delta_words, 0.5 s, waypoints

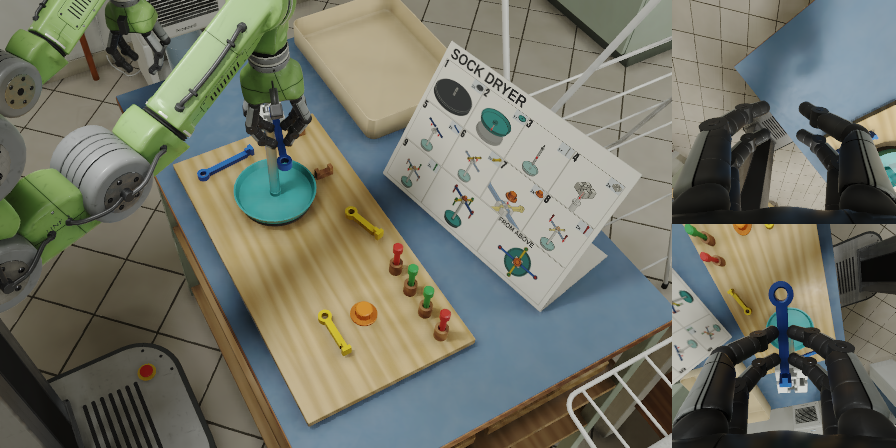R -91 825 808, 3 100 1, -98 3 -18, 7, tips 18 -12 146, 18 11 146, -18 11 146, -18 -12 146. L -389 956 1135, 0 100 0, 99 0 -12, 31, tips 19 24 147, 18 -24 147, -18 -24 147, -18 24 147. Base. Camera 1108, 0 80 60, 100 0 0

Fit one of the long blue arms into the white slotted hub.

R left 11 down 1 away 12 ccw 2 close 7t500508497i500488495m500487495r500513495 L right 0 close 1t500499500i500500500m500500501r500500501
